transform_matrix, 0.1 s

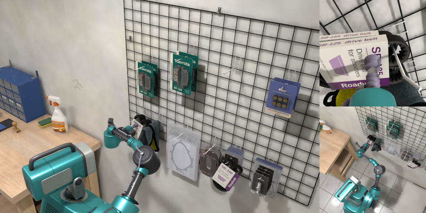R 567 126 1202, 100 0 -5, 5 -21 98, 0. Camera -406 -743 2042, 70 52 -49, 60 -80 0
matrix: 0.007 0.053 0.999 0.567 0.978 -0.208 0.004 0.126 0.208 0.977 -0.053 1.202; gripper: 0.000

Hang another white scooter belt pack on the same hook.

matrix: 0.008 0.060 0.998 0.566 0.979 -0.203 0.004 0.127 0.203 0.977 -0.060 1.202; gripper: 0.040
